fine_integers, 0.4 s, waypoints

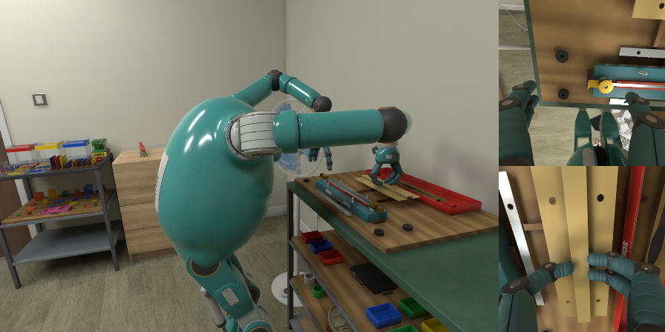R 579 -82 900, 0 0 -100, 100 -1 0, 17, tips 0 -19 130, 12 15 131, -12 15 131. L 421 115 955, 0 0 -100, -1 -100 0, 126, tips 0 73 146, 12 -73 147, -12 -72 147. Base. Camera -149 -908 1280, 24 93 -28, 96 -26 -4
57862,-8240,89981,22353,22068,31,1653,0,-1892,13022,1152,1468,13108,-1151,1474,13103,42119,11451,95524,-31386,216,20,12610,0,7315,14593,1152,-7261,14700,-1152,-7170,14703,0,0,0

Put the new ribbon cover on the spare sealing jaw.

51843,-8131,92569,22391,22111,-119,157,0,-1094,12526,1151,769,12716,-1152,874,12835,42095,11467,95550,-31386,216,13,12610,0,7391,14522,1152,-7251,14707,-1151,-7153,14718,8,1,0
